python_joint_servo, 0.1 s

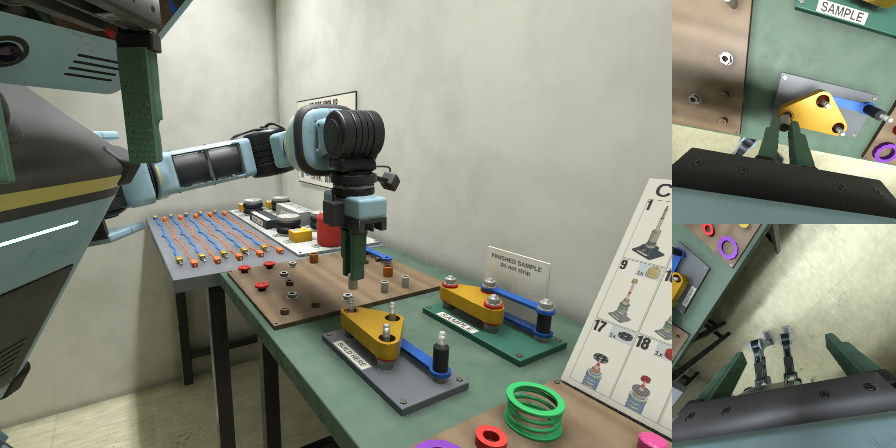R joints 161 39 -82 106 -52 109 -104, 398 -169 310, 0 0 -100, 0 -100 0, 110. L joints 136 45 -90 102 99 -96 91, 526 224 109, 0 1 -100, 56 -83 0, 14. Torso joints 285. Base. Camera 558 -380 317, -9 97 -22, 100 9 -1
right.servo_j([2.815, 0.677, -1.439, 1.844, -0.911, 1.909, -1.820])
right.gripper.move(0.110)
left.servo_j([2.370, 0.778, -1.571, 1.773, 1.731, -1.680, 1.593])
left.gripper.move(0.014)
torso.move(0.285)
base.move(0.000, 0.000, 0.000)

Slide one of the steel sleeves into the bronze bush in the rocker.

left.servo_j([2.362, 0.759, -1.579, 1.778, 1.727, -1.663, 1.615])
left.gripper.move(0.000)
